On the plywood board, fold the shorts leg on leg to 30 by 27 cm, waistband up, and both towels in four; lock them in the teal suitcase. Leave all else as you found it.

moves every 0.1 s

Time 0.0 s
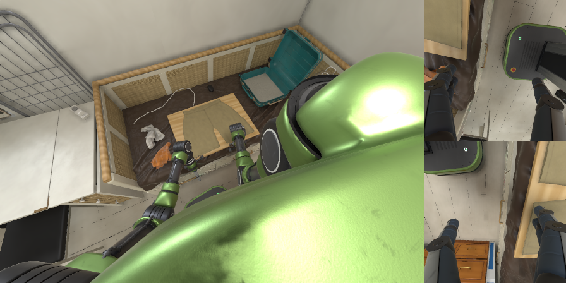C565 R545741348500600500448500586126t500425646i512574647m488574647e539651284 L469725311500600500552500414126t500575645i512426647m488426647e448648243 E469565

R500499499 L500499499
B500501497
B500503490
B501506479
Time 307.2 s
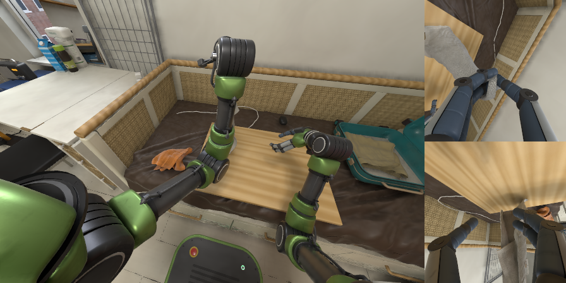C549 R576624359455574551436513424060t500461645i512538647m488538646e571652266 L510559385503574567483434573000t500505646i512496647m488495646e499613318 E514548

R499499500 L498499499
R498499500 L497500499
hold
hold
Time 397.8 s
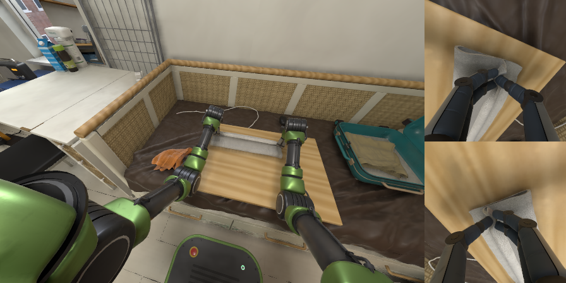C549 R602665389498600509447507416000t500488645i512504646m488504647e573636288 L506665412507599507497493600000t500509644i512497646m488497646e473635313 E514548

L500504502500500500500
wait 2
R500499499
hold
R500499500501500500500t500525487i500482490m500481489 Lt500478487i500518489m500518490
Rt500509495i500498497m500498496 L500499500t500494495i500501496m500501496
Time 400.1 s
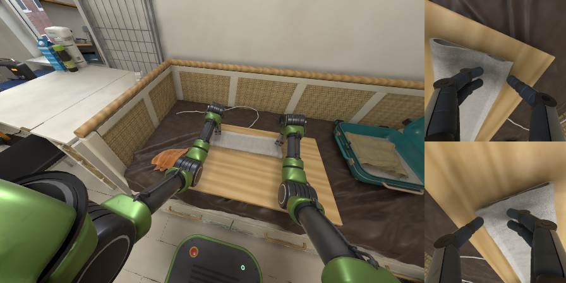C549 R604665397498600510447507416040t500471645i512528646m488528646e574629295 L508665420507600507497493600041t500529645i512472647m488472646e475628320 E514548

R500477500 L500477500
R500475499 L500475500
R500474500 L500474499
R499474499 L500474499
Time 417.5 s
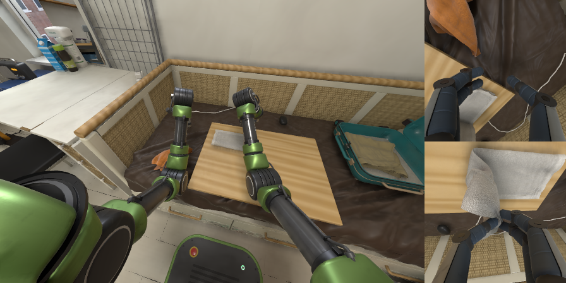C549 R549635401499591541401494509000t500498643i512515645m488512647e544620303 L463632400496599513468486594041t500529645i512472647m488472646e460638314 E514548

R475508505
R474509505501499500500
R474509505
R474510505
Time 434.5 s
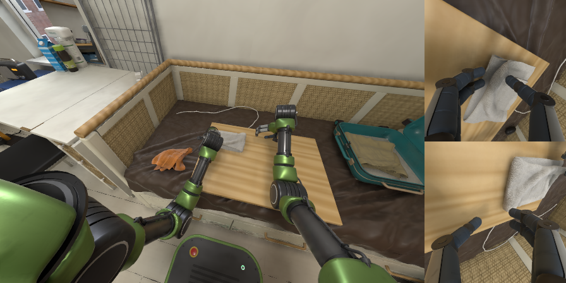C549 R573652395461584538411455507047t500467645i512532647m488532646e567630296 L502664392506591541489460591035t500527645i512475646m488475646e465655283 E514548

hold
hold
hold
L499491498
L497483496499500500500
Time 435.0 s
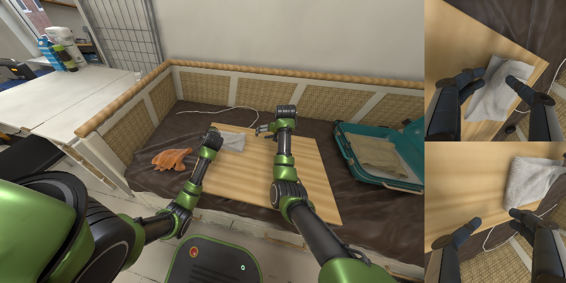C549 R573652395461584538411455507047t500467645i512532647m488532646e567630296 L502663392506591541489460591035t500526645i512475646m488475646e465655283 E514548

L495473493498500500500
L493468492496500500500
L490465492495499500500
L487463492494498501500
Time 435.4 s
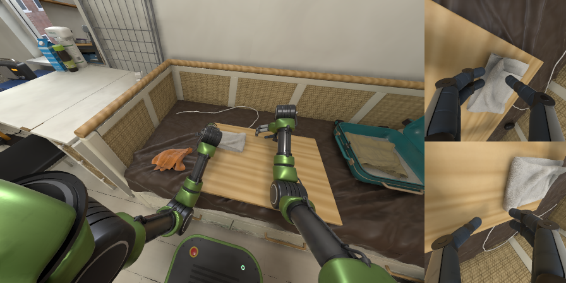C549 R573652395461584538411455507047t500467645i512532647m488532646e567630296 L500656390506592539489462592035t500526645i512475646m488475646e466654286 E514548

L483464493493497501500
L481466493493496501500
L480470494494496501500
L482475495495497501500
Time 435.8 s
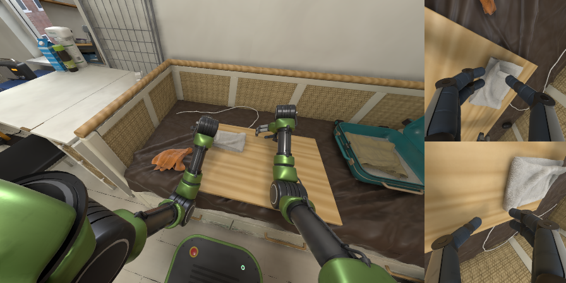C549 R573652395461584538411455507047t500467645i512532647m488532646e567630296 L494643388504595532485469594035t500526645i512475646m488475646e467651292 E514548

L487483497496498501500
hold
hold
hold
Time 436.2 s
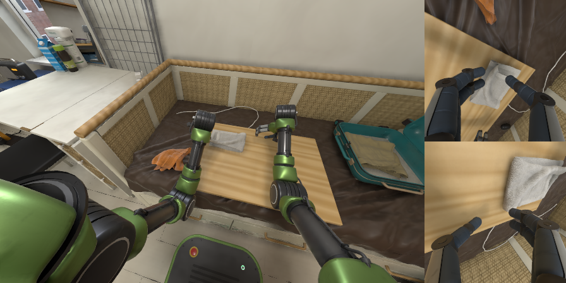C549 R573652395461584538411455507047t500467645i512532647m488532646e567630296 L491639387503596529484472595035t500526645i512475646m488475646e468649296 E514548

hold
L499499503499497499500
L500500506497494497500
L500500510495491495500
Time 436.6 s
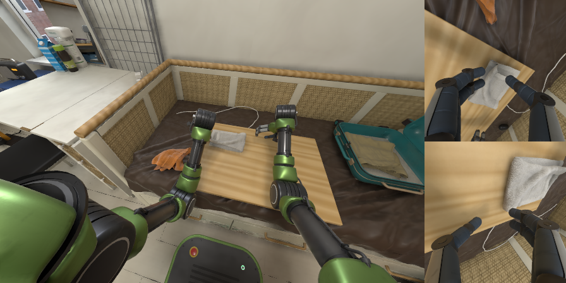C549 R573652395461584538411455507047t500467645i512532647m488532646e567630296 L491639388503596528481473595035t500526645i512475646m488475646e468648297 E514548

L500501512494489494500
L500501514493487493500
L501502515493486493500
L502503516492485492500
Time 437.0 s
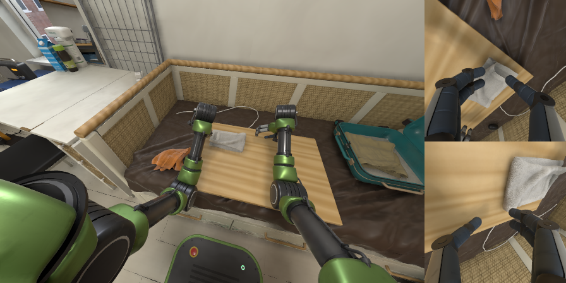C549 R573652395461584538411455507047t500467645i512532647m488532646e567630296 L491640392508598520465484592035t500526645i512475646m488475646e469645303 E514548

L502504517492484492500
L502505518491483491500
L502506519491482491500
L503507519490482490500
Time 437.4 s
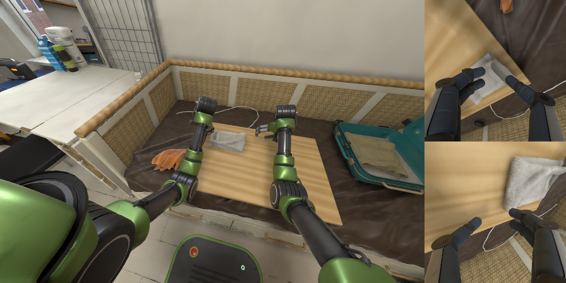C549 R573652395461584538411455507047t500467645i512532647m488532646e567630296 L492642398514598512447497585035t500526645i512475646m488475646e470639310 E514548

L504508520491481490500
L504509520491481489500
L504510520493482488500
L505512519494482487500
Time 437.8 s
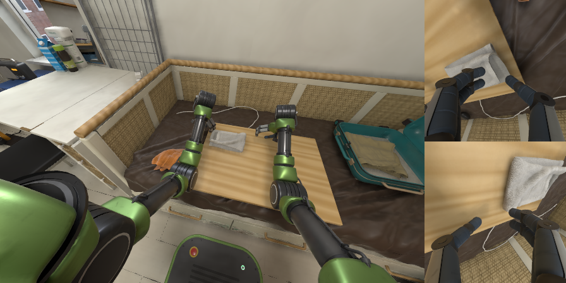C549 R573652395461584538411455507047t500467645i512532647m488532646e567630296 L494645404523597507433511574035t500526645i512475646m488475646e470633316 E514548

L505513518495483486500
L507515518495483486500
L507516517495484487500
L508517516495484488500
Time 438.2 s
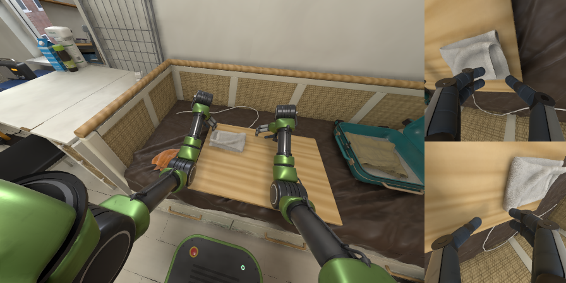C549 R573652395461584538411455507047t500467645i512532647m488532646e567630296 L497650411537592507423527557035t500526645i512475646m488475646e468630320 E514548

L508516515496485488500
L508517514496486489500
L507516513496487490500
L507514511496489491500
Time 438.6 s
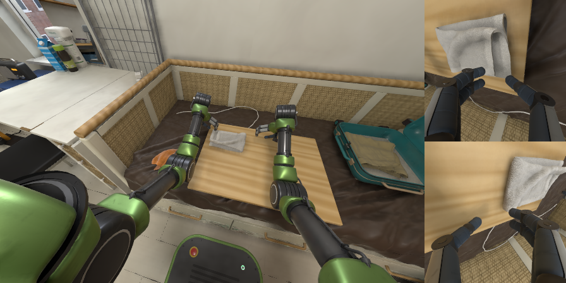C549 R573652395461584538411455507047t500467645i512532647m488532646e567630296 L499656416547588509419539543035t500526645i512475646m488475646e467627323 E514548

L506513509497490492500
L504508506
L502504503499496497500
hold
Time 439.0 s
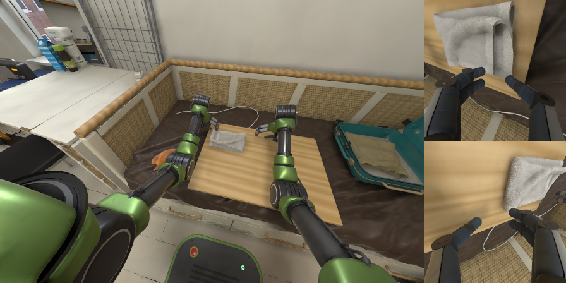C549 R573652395461584538411455507047t500467645i512532647m488532646e567630296 L501659418552585510418545536035t500526645i512475646m488475646e467626324 E514548

hold
hold
L502502499
L504505499
L507508498499500499500
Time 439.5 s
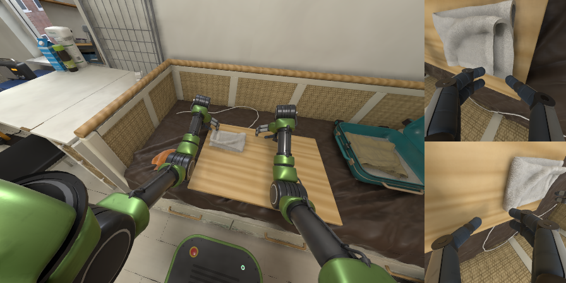C549 R573652395461584538411455507047t500467645i512532647m488532646e567630296 L502660418552585510418545536035t500526645i512475646m488475646e467626324 E514548

L508510498498501499500
L510511497498501498500
L511512497498501498500
L513512496
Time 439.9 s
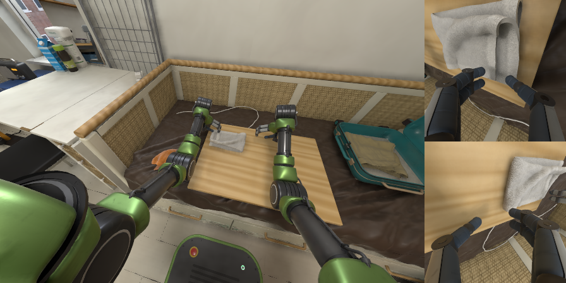C549 R573652395461584538411455507047t500467645i512532647m488532646e567630296 L505664417553584508420548535035t500526645i512475646m488475646e468625324 E514548

L514512496
L515510495499500500500
L515507495
L515503495
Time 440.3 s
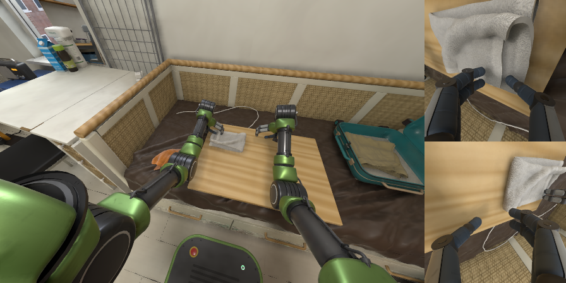C549 R573652395461584538411455507047t500467645i512532647m488532646e567630296 L509667416554584507420548535035t500526645i512475646m488475646e470625324 E514548

L515500496
L514500496
L513499496
L509499497
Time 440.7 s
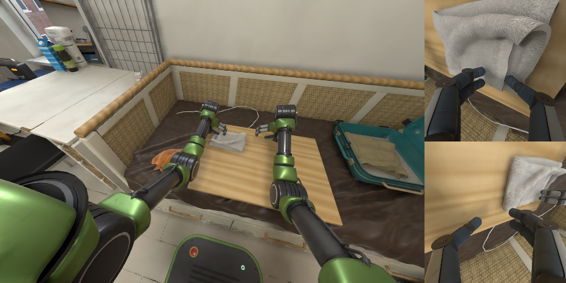C549 R573652395461584538411455507047t500467645i512532647m488532646e567630296 L514667415554584507420548535035t500526645i512475646m488475646e472625323 E514548

Lt500499501
hold
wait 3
L499500499t500494499i500504500m500504500
L498501499
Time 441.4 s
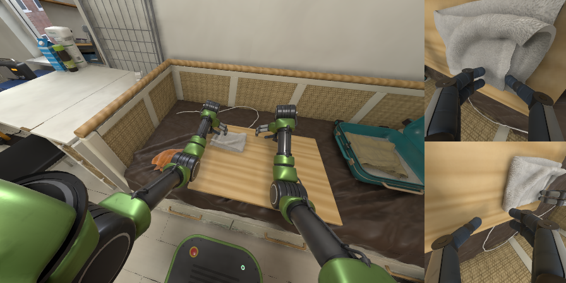C549 R573652395461584538411455507047t500467645i512532647m488532646e567630296 L515667415554584507420548535033t500525646i512475646m488475646e472625323 E514548

Lt500494499i500504500m500504500
L498501500t500495500i500504500m500504500
L498500500t500496500i500504500m500504500
L497501500t500496500i500504500m500504500
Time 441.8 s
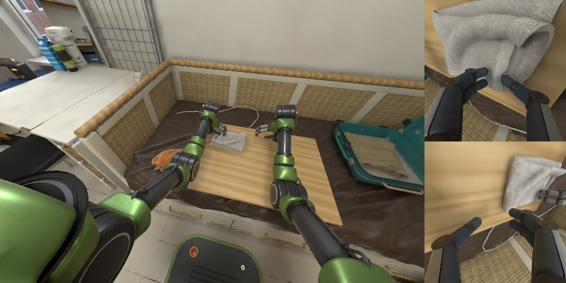C549 R573652395461584538411455507047t500467645i512532647m488532646e567630296 L514668415554584507420548535022t500519645i512479646m488480646e472625323 E514548

Lt500495500i500504500m500504500
L497501500i500504500m500504500
Lt500496500i500504500m500504500
L497500500t500495500i500504500m500504500
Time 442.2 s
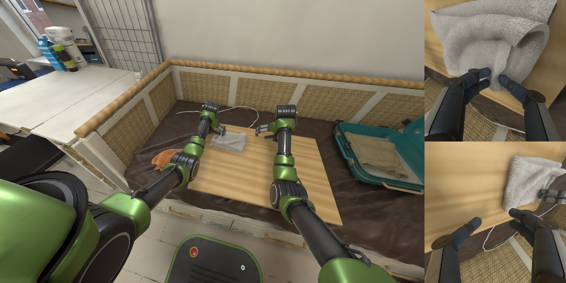C549 R573652395461584538411455507047t500467645i512532647m488532646e567630296 L513668415554584507420548535013t500514645i512484646m488484646e472625323 E514548

L497500500i500504500m500504500
Lt500495500i500504500m500505500
L498500499t500495500i500505500m500505500
L499500499t500495500i500505500m500505500
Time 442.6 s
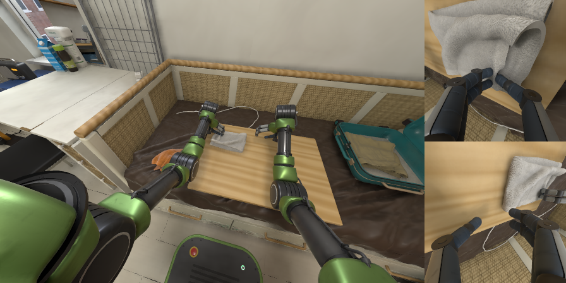C549 R573652395461584538411455507047t500467645i512532647m488532646e567630296 L513669415554584507420548535003t500509645i512488646m488489647e471625323 E514548

Lt500495500i500505500m500505500
Lt500494500i500506500m500506500
Lt500498499i500507499m500507499
Li500508499m500509499
Li500509498m500505498
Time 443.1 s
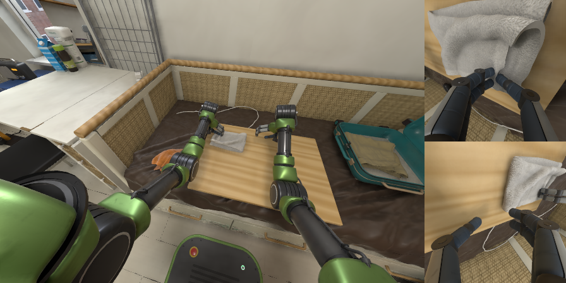C549 R573652395461584538411455507047t500467645i512532647m488532646e567630296 L512669415554584507420548535001t500510647i512492648m488492649e471625323 E514548

Lt500494498i500504498m500505498
Lt500488495i500507496m500508496
Lt500484493i500510495m500512495
Lt500482491i500513493m500514493
Li500513494
L499497499
L497494500m500514494
L493491500
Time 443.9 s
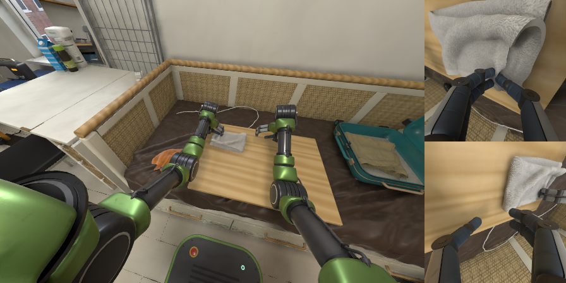C549 R573652395461584538411455507047t500467645i512532647m488532646e567630296 L512669415554584507420548535000t500509647i512492647m488492648e471625323 E514548

L490491501
L488493502
L486495503
L484497503
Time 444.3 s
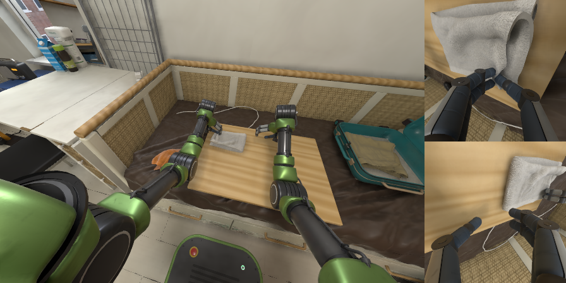C549 R573652395461584538411455507047t500467645i512532647m488532646e567630296 L509666416554584507420548535000t500508646i512493647m488493648e470625324 E514548

L483498503
L483500503
L484500503
L487500502
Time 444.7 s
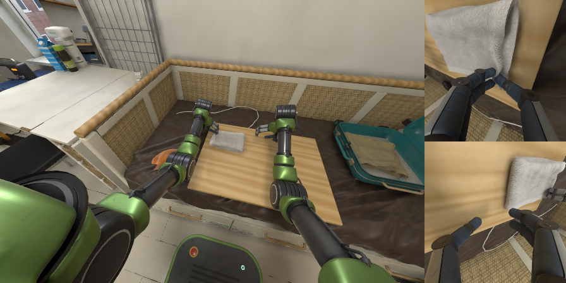C549 R573652395461584538411455507047t500467645i512532647m488532646e567630296 L504666417554584507420548535000t500508646i512493647m488493648e467625324 E514548

hold
hold
hold
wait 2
L499499501t500487493i500510495m500510495
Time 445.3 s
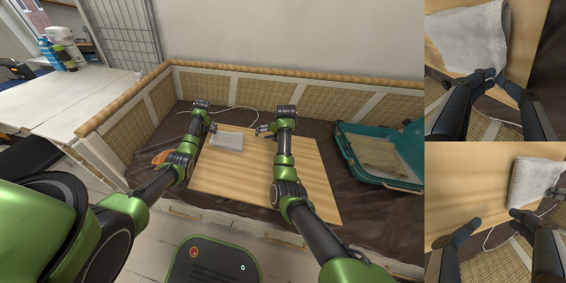C549 R573652395461584538411455507047t500467645i512532647m488532646e567630296 L502666418554584507420548535000t500508646i512493647m488493648e466625324 E514548

L499499502t500500497i500499498m500498498
L498498503t500514499i500486499m500486499
L498498503t500519500i500482500m500481500
L497498502t500519500i500482500m500482500
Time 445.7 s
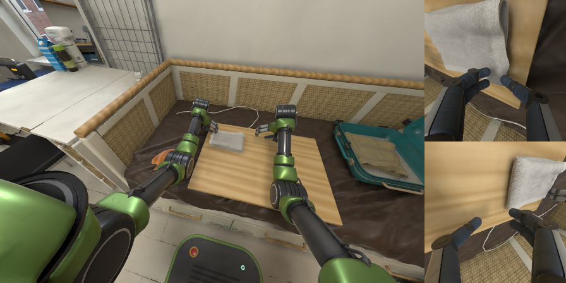C549 R573652395461584538411455507047t500467645i512532647m488532646e567630296 L501666419554584507420548535024t500521645i512480647m488480647e466624325 E514548

L496498502t500510500i500490500m500490500
L494497501t500503500i500496500
L494496501m500499500
L495497500
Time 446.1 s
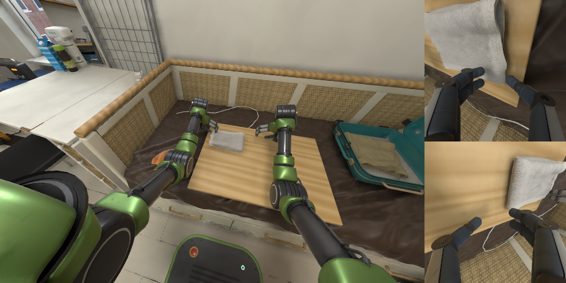C549 R573652395461584538411455507047t500467645i512532647m488532646e567630296 L500665419554584507420548535037t500527645i512474646m488474646e466624326 E514548

L497497500
hold
hold
hold
L495493499501499502500
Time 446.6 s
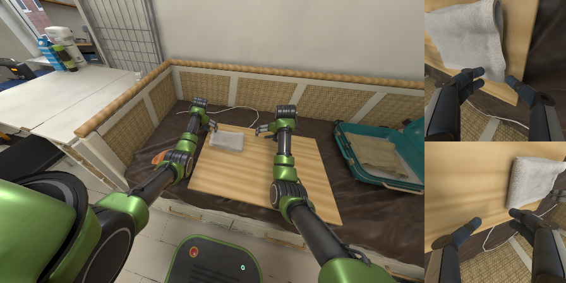C549 R573652395461584538411455507047t500467645i512532647m488532646e567630296 L499665420554584507420548535036t500527645i512473647m488474646e465624326 E514548

L489485498501499503500
L483478496502499506500
L480473494502499507500
L478470491502500509500
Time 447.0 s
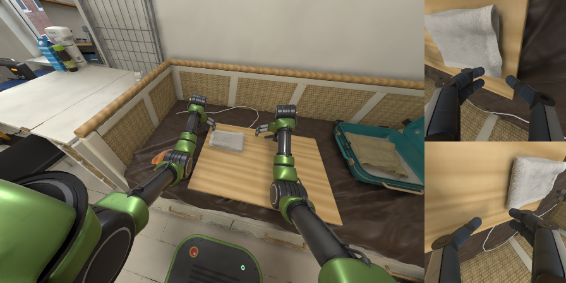C549 R573652395461584538411455507047t500467645i512532647m488532646e567630296 L495660419549587509417544535036t500527645i512473647m488474646e465625326 E514548

L477467488501501511500
L476466485500502512500
L476466482500502512500
L477468479500502512500
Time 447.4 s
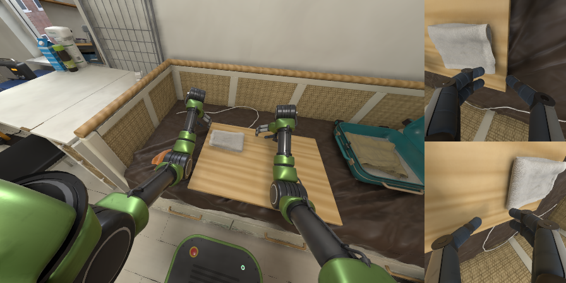C549 R573652395461584538411455507047t500467645i512532647m488532646e567630296 L487649415538592509413533536036t500527645i512473647m488474646e464625325 E514548

L479471478500502511500
L482474478500502510500
L485479480500502508500
L490486485
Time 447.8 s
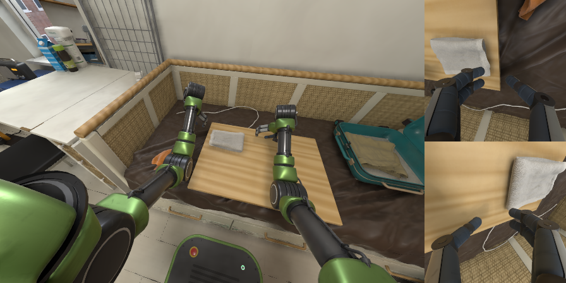C549 R573652395461584538411455507047t500467645i512532647m488532646e567630296 L480641408528596509410523538036t500527645i512473647m488474646e465627323 E514548

L495492492500501503500
hold
hold
L500499499
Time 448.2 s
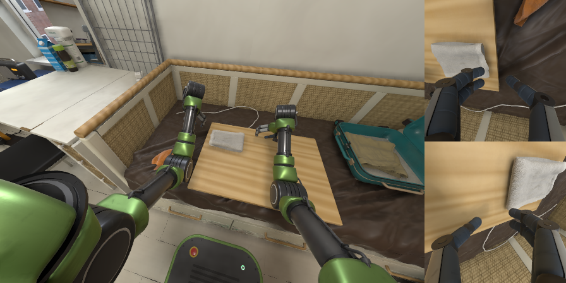C549 R573652395461584538411455507047t500467645i512532647m488532646e567630296 L479639406526596509410520539036t500527645i512473647m488474646e465628323 E514548

hold
R497500500t500498500i500502500m500502500 L496499497500501500500t500502500i500499500m500498500
R492501501 L488499493500502501500
R487503502499499500500t500498500i500502500 L480499489501504503500
R482504502 L473499485501505504500i500499500
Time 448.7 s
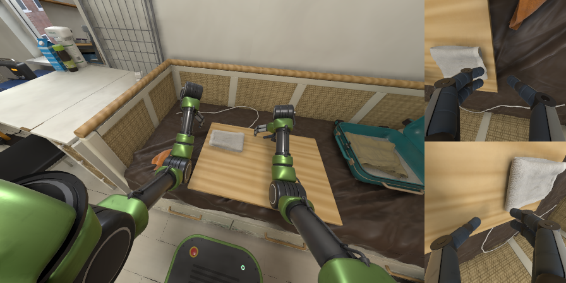C549 R571653396461584537411455507051t500466645i512533647m488533646e566630296 L475639404524597508411519541039t500529645i512473647m488472647e464629322 E514548

R480506503 L469500482501507504500
R478507503499500500500 L466500480501507504500
R477509503 L463500478501508505500
R477509503499500500500 L461499476501508506500
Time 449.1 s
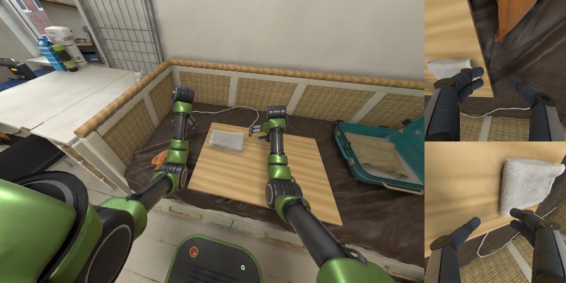C549 R564655397461584536411455507051t500465645i512533647m488534646e563629297 L464639398520598508414514549040t500529645i512472647m488472647e459634318 E514548

R477510503499500501500 L459499473501509506500
R478511503498500501500 L458499471501509506500
R479511503 L458499470501510506500
R481512503498500500500 L459500469501510506500
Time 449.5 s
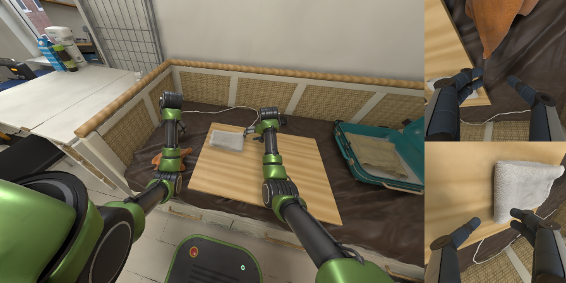C549 R557659398460585535411455508051t500465645i512533647m488534646e560629297 L451639389515599507419508558040t500529645i512472647m488472647e454640312 E514548

R482512502 L460501468501509506500
R484513502499500500500 L460502468501509505500
R485513502499500501500 L462503468501509505500
R486513502 L465503469501508505500
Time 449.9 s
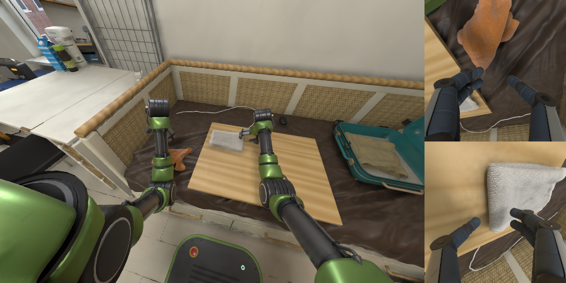C549 R551663399460585533411455508051t500465645i512533647m488534646e558629298 L438640379510599507425503566040t500529645i512472647m488472647e448646305 E514548

R488512502499500501500 L468504470501508505500
R490512501499500500500 L470504471501507505500
R492511501499500500500 L473504474501507504500
R494510500499500500500 L477503476501506503500
